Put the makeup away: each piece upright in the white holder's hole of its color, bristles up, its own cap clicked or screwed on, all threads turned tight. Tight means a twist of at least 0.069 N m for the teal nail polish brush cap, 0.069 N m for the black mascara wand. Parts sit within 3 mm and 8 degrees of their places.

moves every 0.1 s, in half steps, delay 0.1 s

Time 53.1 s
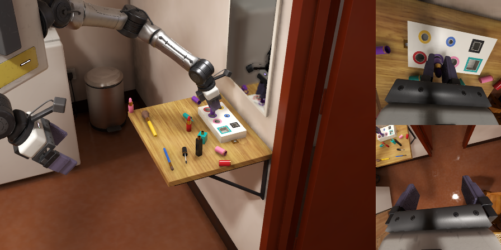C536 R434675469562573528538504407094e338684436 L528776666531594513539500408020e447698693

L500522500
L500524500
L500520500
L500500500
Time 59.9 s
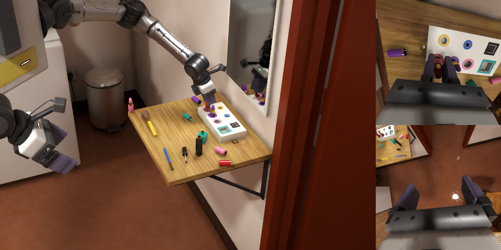C536 R434675469562573528538504407094e338684436 L523776677531594513538500408020e445690698

L503508499501500503500
L501514498
L500520500
L499524502
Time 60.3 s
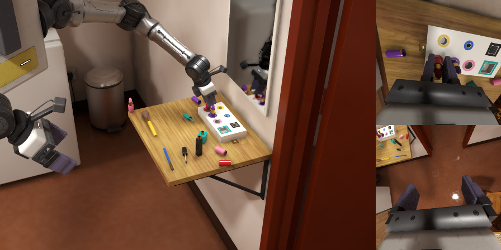C536 R434675469562573528538504407094e338684436 L524777676530594513538501408020e445692697

L500524500
L500520500
L500514500
L500508500
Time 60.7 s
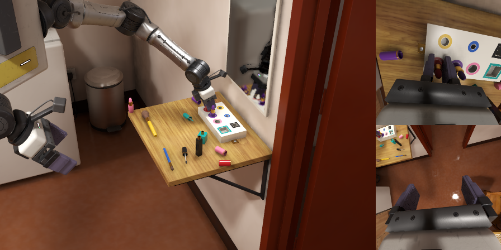C536 R434675469562573528538504407094e338684436 L524782677530594513538500408020e445696696

hold
hold
L500502500500500500509
hold
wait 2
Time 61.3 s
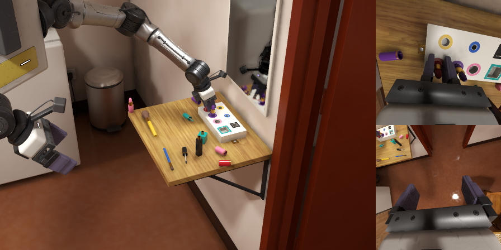C536 R434675469562573528538504407094e338684436 L524783677530594513538501408020e445696695

hold
hold
L496490498
L491474495
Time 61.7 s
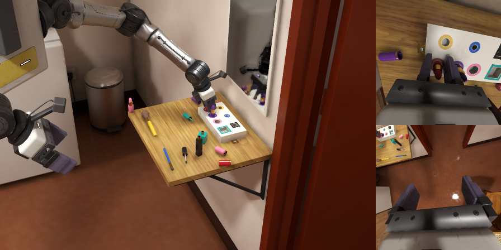C536 R434675469562573528538504407094e338684436 L524783677530594513538501408029e445697695

L479450498
L460424499
L434416501500496500500
L410430502497490501500
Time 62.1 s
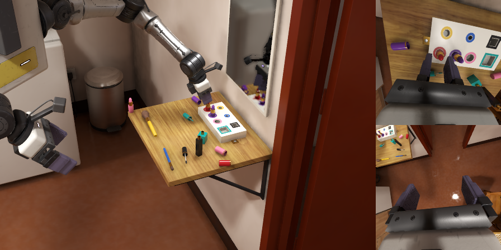C536 R434675469562573528538504407094e338684436 L519773676530594513539501408029e444685701

L389450504496484503500
L380466508497476505500
L376476511497470505500
L373484513495466504500
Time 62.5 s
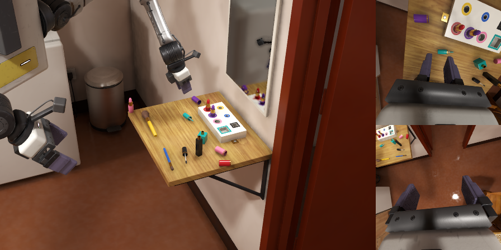C536 R434675469562573528538504407094e338684436 L495761677527595516551500414029e448653702

L372492515496462503500
L373498516498460504500
L374506514498458504500
L373514516499456502500
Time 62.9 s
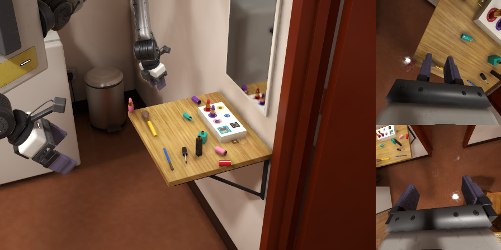C536 R434675469562573528538504407094e338684436 L472759680522596520569499428029e447641701

L385522516499456502500
L403530512502460501500
L432534509502466501500
L463534505502478501500
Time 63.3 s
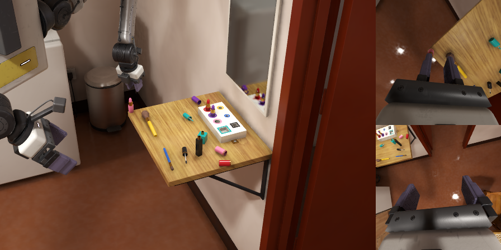C536 R434675469562573528538504407094e338684436 L446764683513596526589500455029e445644704

L486524504500488500500
L496514503
L499506502
hold
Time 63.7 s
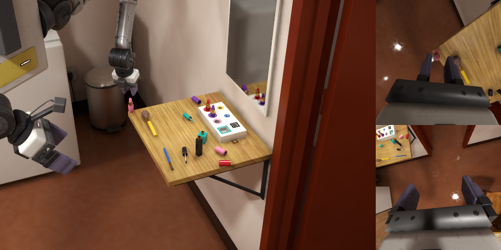C536 R434675469562573528538504407094e338684436 L443769683511596527593500462029e444650705

hold
L502510501502500501504
L502522501
L500542500500500500500
L499556502
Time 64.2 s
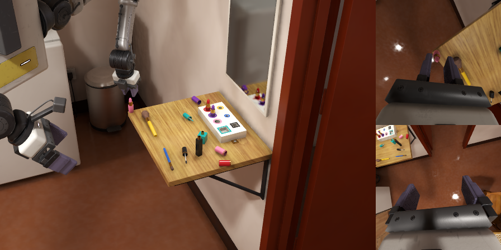C536 R434675469562573528538504407094e338684436 L443770684511596527593500462029e444653705

L499560502
L501554503
L501540503
L499524502
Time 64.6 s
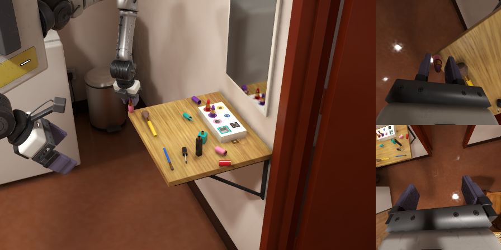C536 R434675469562573528538504407094e338684436 L443783684511596527593500462033e443664706

L500510500
hold
hold
hold
